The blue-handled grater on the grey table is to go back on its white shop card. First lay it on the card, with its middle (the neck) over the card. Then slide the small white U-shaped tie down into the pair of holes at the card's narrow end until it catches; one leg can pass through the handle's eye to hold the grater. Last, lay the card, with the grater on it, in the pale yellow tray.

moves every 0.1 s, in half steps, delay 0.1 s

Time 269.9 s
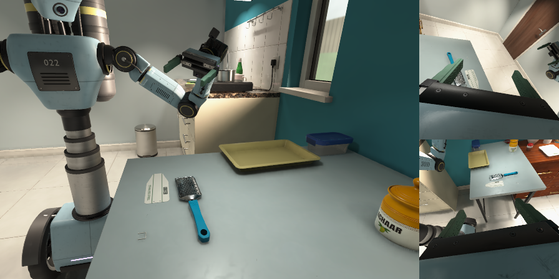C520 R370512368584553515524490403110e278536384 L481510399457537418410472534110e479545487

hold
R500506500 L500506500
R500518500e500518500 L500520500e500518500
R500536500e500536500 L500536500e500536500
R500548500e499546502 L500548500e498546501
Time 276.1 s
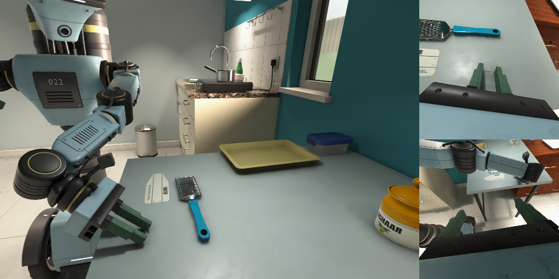C520 R370528368584553515524490403110e277552384 L471583328580560500500500400025e431533401

hold
L499504502502500501496
hold
L498504501501500502496
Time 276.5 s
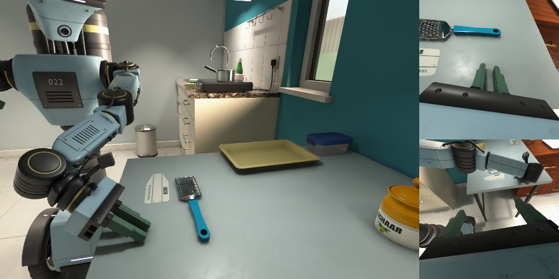C520 R370528368584553515524490403110e277552384 L470583329580560500500500400018e432533401

hold
L498504501502500499496
hold
hold
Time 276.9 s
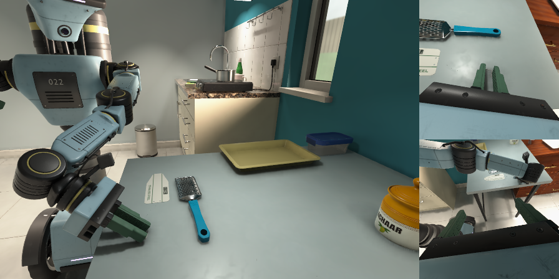C520 R370528368584553515524490403110e277552384 L470582328580559500500500400017e431533401

hold
L492490517501496502500
L482476536501492502500e568480513
L477474554498486501500e570470515
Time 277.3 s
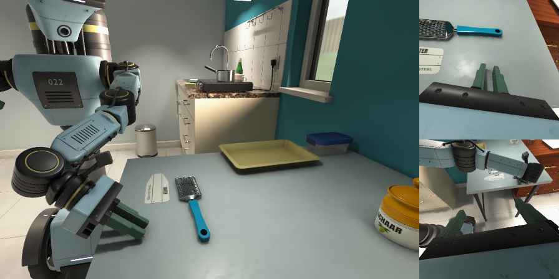C520 R370528368584553515524490403110e277552384 L469581331580560502502500400017e433533402

L466482569500480500500e556472516
L460492577502478499500e543478514
L460496578502478499500e534478512
L462502576500478500500e527478509
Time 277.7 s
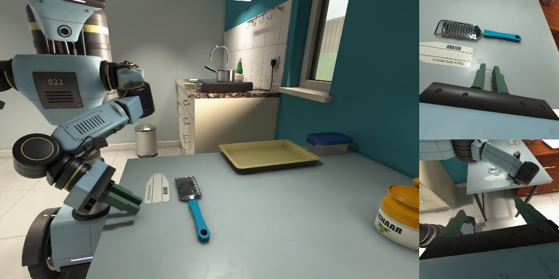C520 R370528368584553515524490403110e277552384 L462579345579560512515500401017e446527405

L463510572500480500500e520484507
L469518558502484499500e509492504
L480520540502488499500e502496501
L489514520e498496499
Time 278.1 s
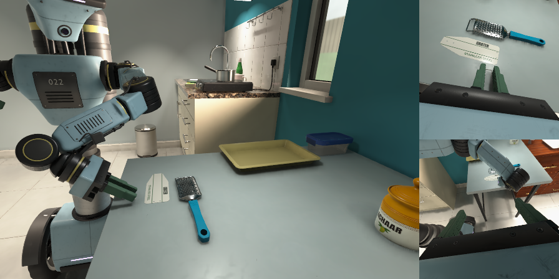C520 R370528368584553515524490403110e277552384 L455581359577560522527500404017e451524406

L495508505e498496499
L498502501501498502500e498494499
L500502500501498502515
L500500500500500500500
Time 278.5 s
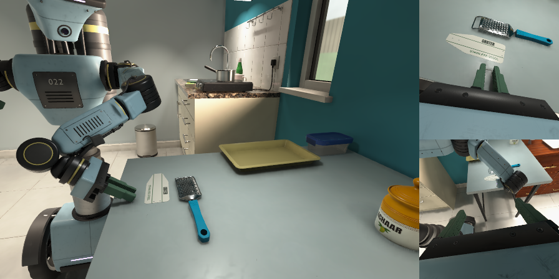C520 R370528368584553515524490403110e277552384 L454583361576560524530500404017e450523406

hold
hold
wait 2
L506484498501504502500e509476504
L512468497502508506516e516456504
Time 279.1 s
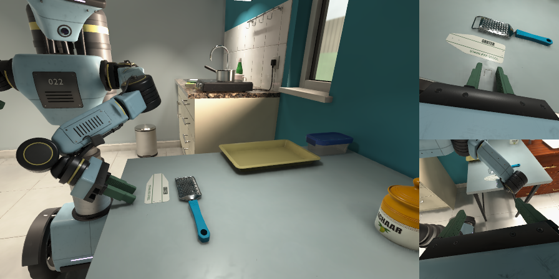C520 R370528368584553515524490403110e277552384 L454583361576560524529500404032e450523406

L521468493503514510500e526452512
Re502502499 L529480491505520513518e531458515
L536490489506526515500e537468521
L538494488506528517500e543472530
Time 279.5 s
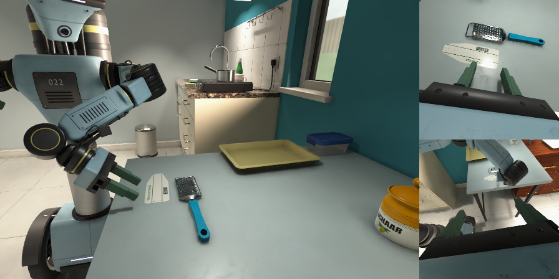C520 R370528368583553515524490403110e278553384 L458578359574564518519505402055e455514408

L538498488506530517500
L538498486506532517500
L538498486505532517500
L538496486504532515500
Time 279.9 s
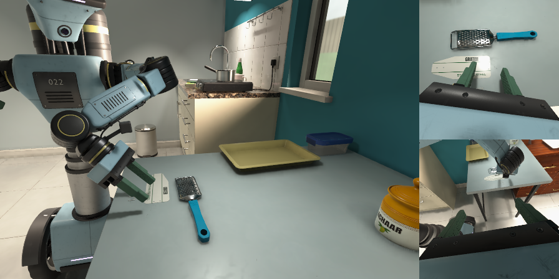C520 R370528368584553515524490403110e278553384 L466577357568573505496511401055e464509414

L536496487504534514500
L534498487503534512500
L534498487503534512500
L531496486503536512500
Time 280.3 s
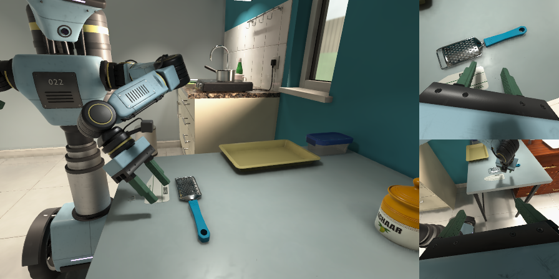C520 R370528368584553515524490403110e278553384 L474576354559580492471512405055e472507422

L529496486503536510500
L530496488500534508500
L530496488500534508500
L528496489500536508500
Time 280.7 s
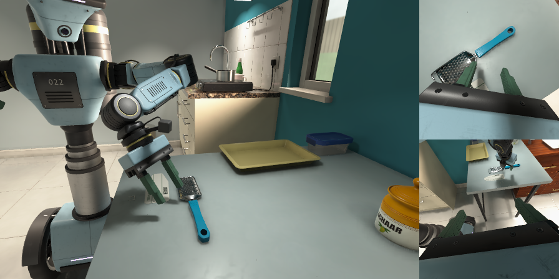C520 R370528368584553515524490403110e278553384 L480575351549584479446510416055e479507430

L528496489498536507500
L529496491497536505500
L527496491497536505500
L525496492497536505500e516498531
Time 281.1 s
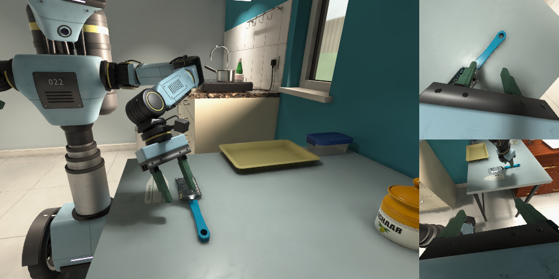C520 R370528368584553515524490403110e278553384 L486575349537587466426506434055e484508437

L525496492495536503500
L523496492495536503500
L523496494494536502500
L521496494494534502500
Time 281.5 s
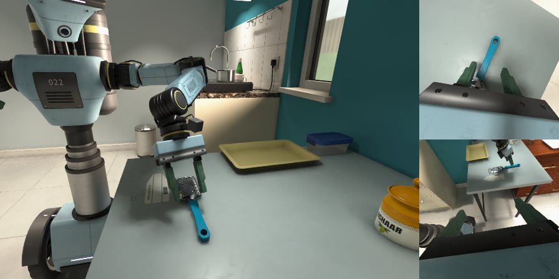C520 R370528368584553515524490403110e278553384 L491574347524586455410502456055e487508443

L514496496496522501500
L504500499498508501500
hold
hold
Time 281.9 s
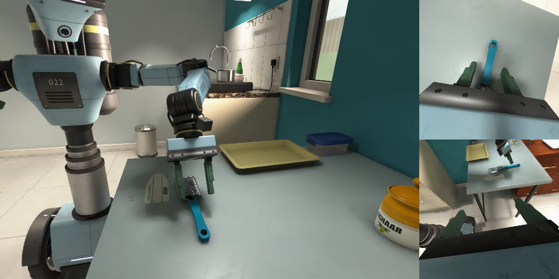C520 R370528368584553515524490403110e278553384 L494573346515585450404500471055e489510446

L503510487
L504522476500502500500
L505530472
L505530478499502498487
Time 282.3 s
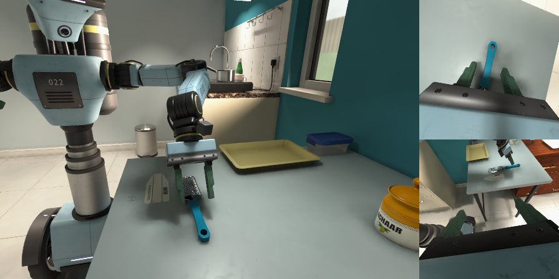C520 R370528368584553515524490403110e278553384 L495575343515585449404500471055e487511444

L504530484
L502530491500502500485
L501522496
L499514498
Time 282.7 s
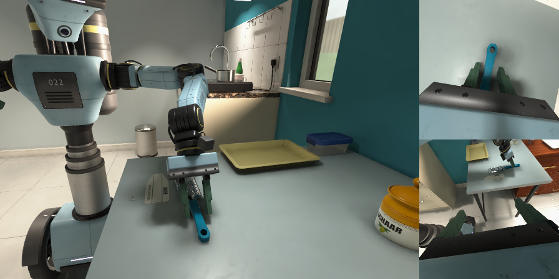C520 R370528368584553515524490403110e278553384 L496582340515585449404500473038e485514439

hold
hold
L500500500500500500462
hold
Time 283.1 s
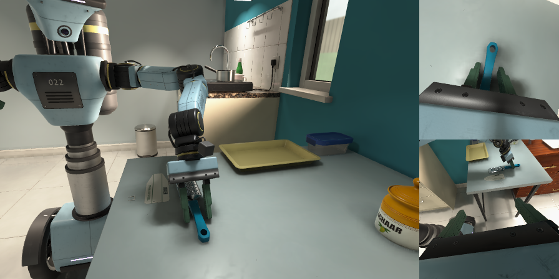C520 R370528368584553515524490403110e278553384 L496584340515585449404500473038e485515439

hold
hold
hold
hold
L494480500500506500500
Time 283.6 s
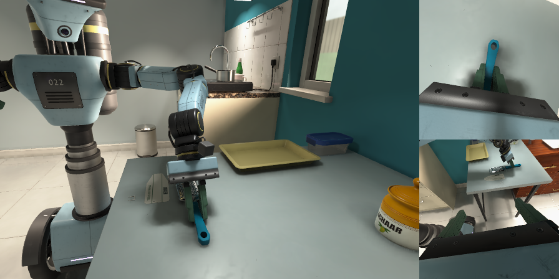C520 R370528368584553515524490403110e278553384 L495584340515585449404500473018e485515439

L485460498500512500500
L475454492500520500500
L466462490500528500500
L460470490500534500500
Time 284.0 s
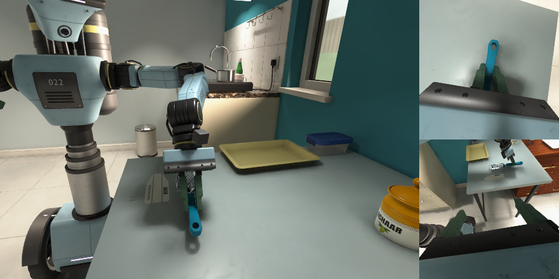C520 R370528368584553515524490403110e278553384 L492576338509585448401500484018e486513440

L458474490500536500500e497488497
L456478491500538500500e496492493
L454482491500540500500
L454490498500540500500
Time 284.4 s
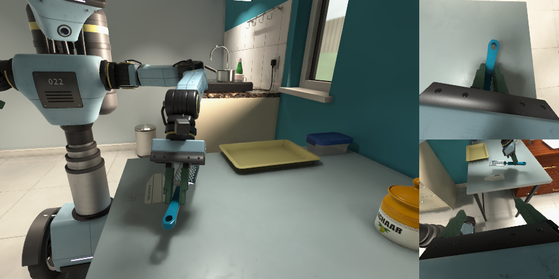C520 R370528368584553515524490403110e278552384 L483571336495585447401501511018e485511439

L456492499500538500500
L457496501500538500500
L458500505500540500500
L458500507500540500500
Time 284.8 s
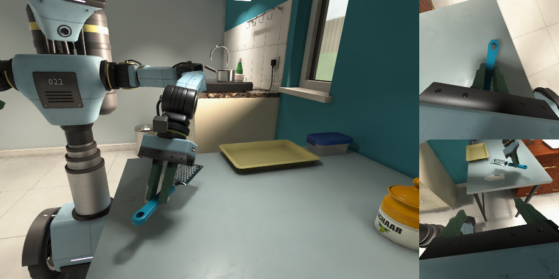C520 R370528368584553515524490403110e278553384 L473570336480585451408501539018e484513437

L459500509500538500500
L462500512500538500500
L465500515500540500500
L465500517500540500500
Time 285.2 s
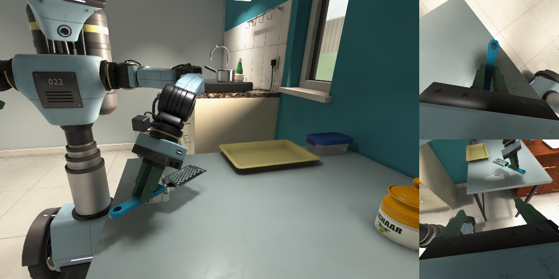C520 R370528368584553515524490403110e278552384 L465570339467585459423501564018e483515436

L467500517502538499500
L470498518500538500500
L471500522500540500500
L474502525500540500500
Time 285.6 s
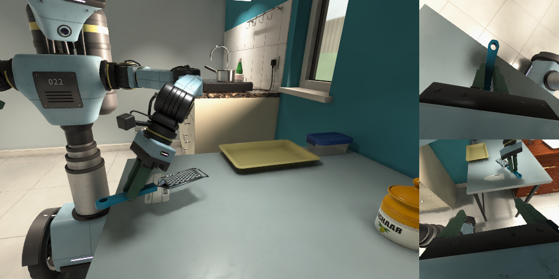C520 R370528368584553515524490403110e278552384 L458570343456585470445501583018e482516433

L475500525500538500500
L479500524500538500500
L482500525500538500500
L484500527502538499500
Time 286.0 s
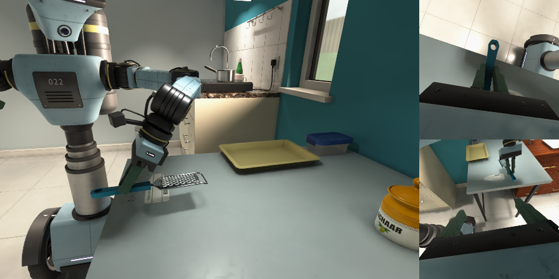C520 R370528368584553515524490403110e278552384 L453570348449585484471501596018e480517431

L487500528502538499500
L489500530500540500500
L493500529500540500500e491494488
L495500528500538500500
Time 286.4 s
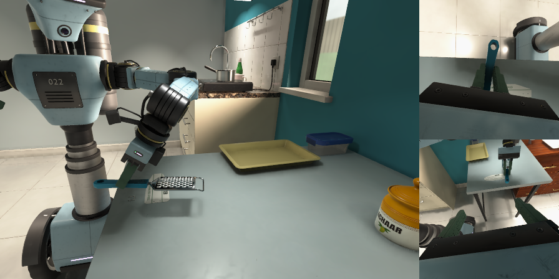C520 R370528368584553515524490403110e278552384 L450570354447585500500500600018e478518429

L497500528500538500500
L501500529500538500500
L503500528499538498500
L505500526499538498500
